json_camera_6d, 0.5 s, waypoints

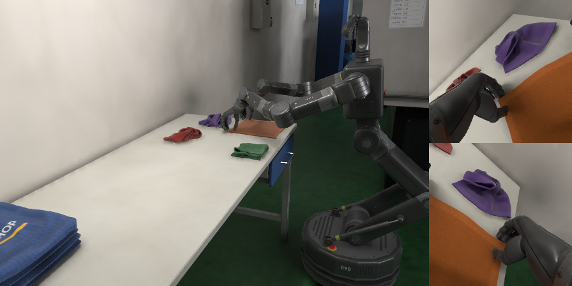R 197 -155 2173, 3 94 33, -89 -12 44, 26, tips 15 27 124, 21 68 125, 4 68 125, -12 68 121, -28 70 109. L 92 -84 1982, 3 94 33, 89 12 -44, 26, tips 15 -26 124, 21 -67 125, 4 -67 125, -12 -68 122, -28 -70 109. Base. Camera 1405, -3 -94 -33
{"right": {"position": [0.197, -0.155, 2.173], "rotation": [-0.458, 0.309, -0.833, -0.888, -0.123, 0.443], "gripper": 0.026, "thumb": [0.015, 0.027, 0.124], "index": [0.021, 0.068, 0.125], "middle": [0.004, 0.068, 0.125], "ring": [-0.012, 0.068, 0.121], "little": [-0.028, 0.070, 0.109]}, "left": {"position": [0.092, -0.084, 1.982], "rotation": [0.455, -0.308, 0.836, 0.890, 0.124, -0.439], "gripper": 0.026, "thumb": [0.015, -0.026, 0.124], "index": [0.021, -0.067, 0.125], "middle": [0.004, -0.067, 0.125], "ring": [-0.012, -0.068, 0.122], "little": [-0.028, -0.070, 0.109]}, "base": [0.000, 0.000, 0.000]}

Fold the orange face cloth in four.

{"right": {"position": [0.197, -0.149, 2.175], "rotation": [-0.458, 0.310, -0.833, -0.888, -0.124, 0.443], "gripper": 0.026, "thumb": [0.015, 0.027, 0.124], "index": [0.021, 0.068, 0.125], "middle": [0.004, 0.068, 0.125], "ring": [-0.012, 0.068, 0.121], "little": [-0.028, 0.070, 0.109]}, "left": {"position": [0.092, -0.078, 1.984], "rotation": [0.454, -0.309, 0.836, 0.890, 0.125, -0.438], "gripper": 0.026, "thumb": [0.015, -0.027, 0.124], "index": [0.021, -0.067, 0.125], "middle": [0.004, -0.067, 0.125], "ring": [-0.012, -0.067, 0.122], "little": [-0.028, -0.069, 0.109]}, "base": [0.000, 0.000, 0.000]}
